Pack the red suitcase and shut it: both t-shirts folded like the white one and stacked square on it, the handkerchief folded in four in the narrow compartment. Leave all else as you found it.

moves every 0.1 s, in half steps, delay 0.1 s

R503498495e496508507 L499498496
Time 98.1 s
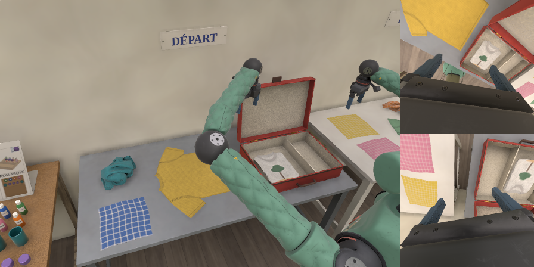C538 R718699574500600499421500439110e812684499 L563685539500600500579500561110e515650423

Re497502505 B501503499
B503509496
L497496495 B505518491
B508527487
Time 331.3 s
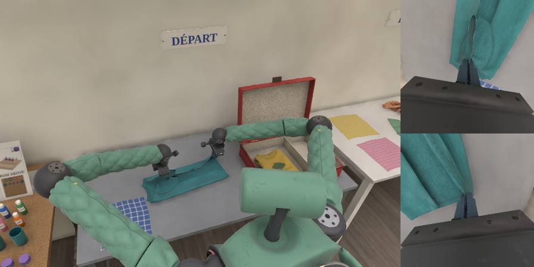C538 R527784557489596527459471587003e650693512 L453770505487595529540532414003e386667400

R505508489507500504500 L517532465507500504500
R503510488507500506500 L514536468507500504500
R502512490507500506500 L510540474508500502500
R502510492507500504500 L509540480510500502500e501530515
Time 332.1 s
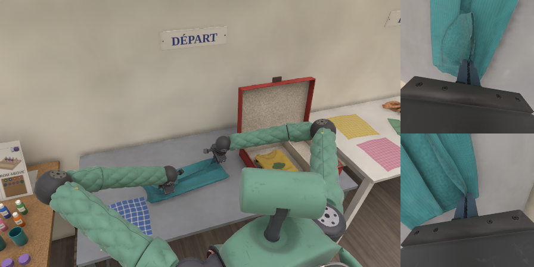C538 R528790554483592536461460583003e655697511 L458786494482590539538543418003e384676401

hold
hold
R500502498 L501502496
R500506498500500500513 L501506494502500500513
L501504494
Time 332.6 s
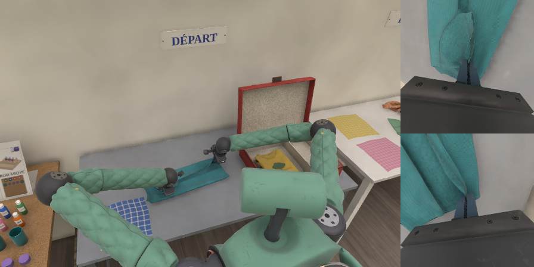C538 R528791554483591537461460583003e655698511 L458788494482590539538543418003e384677401

hold
hold
R500498498 L501498496498500500504
R502500492495500497500 L502498492493500496500
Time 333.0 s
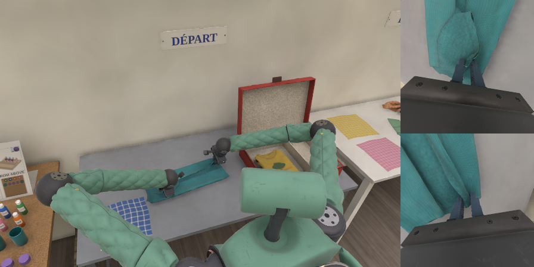C538 R528791554483592536461460583016e655698511 L459789494481590540538544419016e383678401

R506500485487500493500e478494507 L505500487487500495500
R509498480481500491500 L509500478480500491500e509494513
R510498474480500491500 L513500470476500488500e509492513
R514496468478500489500 L517498465472500487500
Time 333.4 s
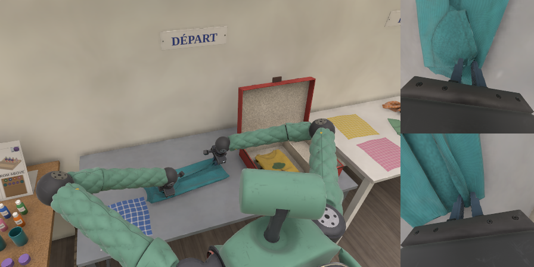C538 R530792551487595527460470587016e653695511 L460789490486595529540532414020e384675401

R515498462474500488500 L518502459470500487503
R515490464474500488500 L518496461473500485500
R514484468476500488506 L517492463476500488506
R512472474485504492500 L515476473481504491500
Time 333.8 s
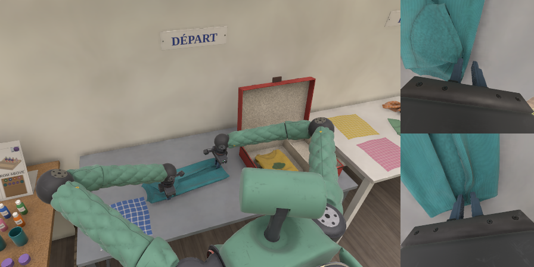C538 R533792545494599512458487590016e652695511 L463789484495599512542513410023e384676401

R513460479494508499515 L513458489489510495506e507486506
R518440476500514502500 L516434500491520496500e512476509
R520426470501522502503 L520418511491528496504e512472509
R518424469503528503500 L517416525493532496500e517478516
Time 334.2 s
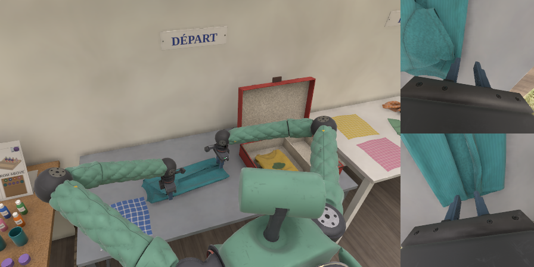C538 R536784540497600505463494593031e656692510 L467781481500600501535501406032e385672400

R513430470505532505504 L511420542495532497503e519482523
R510436476505534505500 L505428555495530497500e523490532
R508444477505532505500 L502438560495528497500e528494540
R506456483505526505500 L501452554497522497500
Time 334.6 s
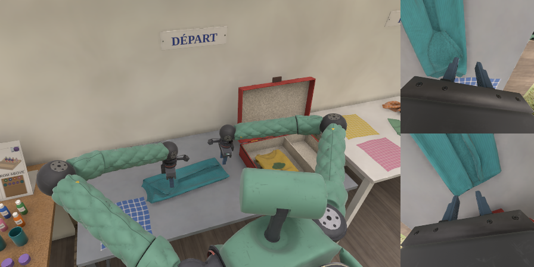C538 R539769534495599509485490598038e663686507 L470765489502600496513496401039e388666403

R505470489503518505500 L498468541499516498500
R500484492501510502500 L499482520
L497492503500502500500
hold
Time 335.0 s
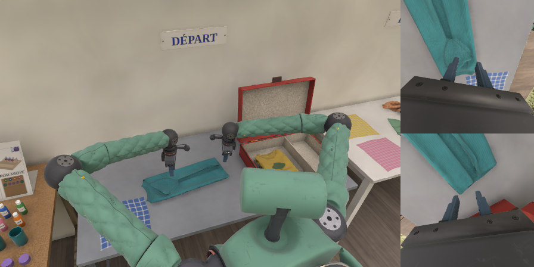C538 R540763532494599512500488599038e666683505 L470757498503600494500494400039e391665407

L499498498
hold
hold
R505496495501506502500 L507498512498506500500
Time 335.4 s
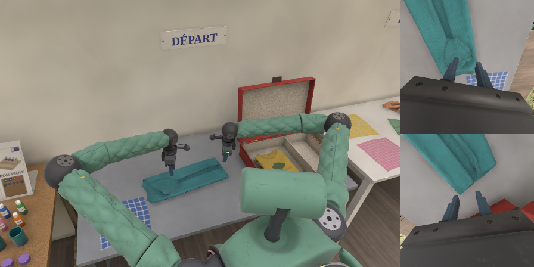C538 R540763532494599512500488599038e666683505 L470757499503600494500494400039e391665408

R510496492503514505500 L517498531497514497500
R517498490504520509500 L529498552495522495500e538524563
R520498486504526511500 L536498566493528494500e548530573
R520496486503530513500 L541498569492532492500e557532579
